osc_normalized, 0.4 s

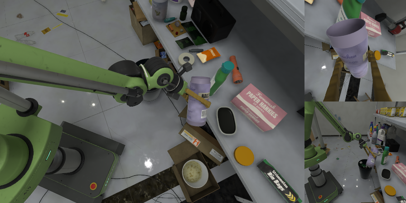R 674 474 137, 64 17 -75, 76 -25 60, 80. Camera 586 178 739, -13 35 -93, 94 35 0

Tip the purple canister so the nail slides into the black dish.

[0.471, -0.365, -0.103, -0.293, -0.124, -0.116, -0.48]
